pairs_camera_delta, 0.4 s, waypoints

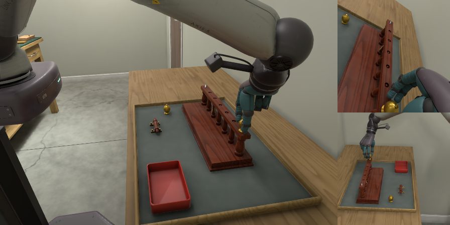R 184 24 522, 1 88 48, 19 -47 86, 31, tips 15 24 124, 24 69 125, 6 71 125, -10 43 56, -22 41 52. Base. Camera 1265, -2 -88 -48

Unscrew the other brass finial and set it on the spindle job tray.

position x=+0 y=-1 z=+1 rotation rx=+0.9 ry=+51.7 rz=+28.0 grip=+5 thumb thumb_x=+0 thumb_y=-3 thumb_z=+0 index index_x=+0 index_y=+2 index_z=+0 middle middle_x=+0 middle_y=+1 middle_z=+0 ring ring_x=+0 ring_y=-2 ring_z=+9 little little_x=+0 little_y=-1 little_z=+6
